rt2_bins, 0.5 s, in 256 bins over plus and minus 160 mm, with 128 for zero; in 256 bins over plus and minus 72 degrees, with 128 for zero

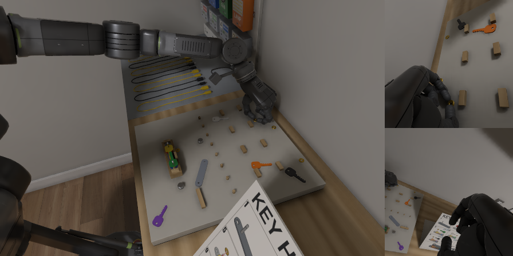R 299 46 562, 0 0 -100, 100 0 0, 11, tips 18 29 106, 17 65 108, 6 44 74, -10 40 66, -21 39 60. L 616 316 24, 0 0 -100, -71 70 1, 1, tips 18 -34 106, 18 -57 108, 7 -44 64, -10 -41 57, -22 -41 51. Base. Camera 472 -204 533, -8 71 -70, 99 -1 -12

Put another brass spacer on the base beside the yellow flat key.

0 128 128 128 128 128 128 225 128 128 128 128 128 128 128 128 128 128 128 128 128 128 128 85 111 166 128 128 135 255 128 128 128 128 128 128 128 128 128 127 127 127 128 128 128 128 128 128
